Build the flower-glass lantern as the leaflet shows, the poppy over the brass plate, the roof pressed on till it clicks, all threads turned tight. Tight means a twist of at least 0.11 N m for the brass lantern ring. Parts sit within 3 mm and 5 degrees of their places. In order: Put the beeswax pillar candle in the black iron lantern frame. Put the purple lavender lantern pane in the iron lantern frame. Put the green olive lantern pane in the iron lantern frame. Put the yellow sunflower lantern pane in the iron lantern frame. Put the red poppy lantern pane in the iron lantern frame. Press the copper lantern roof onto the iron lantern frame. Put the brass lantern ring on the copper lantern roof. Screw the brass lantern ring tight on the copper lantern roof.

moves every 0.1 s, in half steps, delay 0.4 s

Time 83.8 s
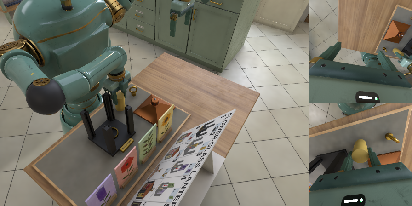C549 R463669405500600499559501581043e429599344 L526620462499600500442499419110e507574531

R491396459500554500500
R489406447500566500500
R490424442500570500500
R490442439500570500500
R491458436500572500500
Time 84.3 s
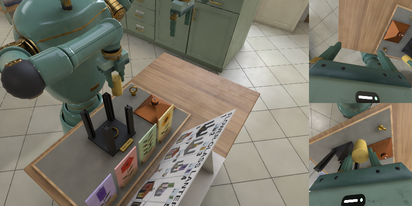C549 R462640400500600499575500566043e418583342 L526620462499600500442499419110e507574531

R491470436500572500500
R491484436498572501500
R490498439498572501500
R491518443500572500500
R492542451499566498500
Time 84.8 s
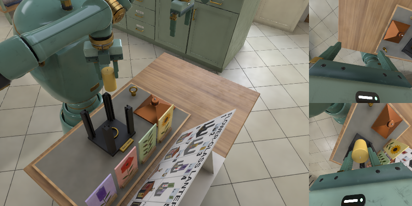C549 R460623384500600500600500505043e403579338 L526619462499600500442499419110e507574531

R495574468497540500500
R499602488
R500610497500502500500
R500606500
R498592501
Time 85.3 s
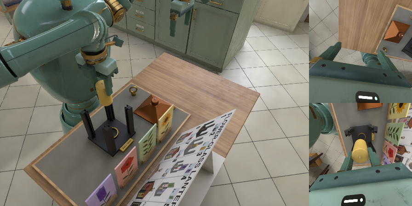C549 R458629369500600500583500444043e396586332 L526619462499600500442499419110e507574531

R498576501
R498556501
R498536501
R499516498
hold
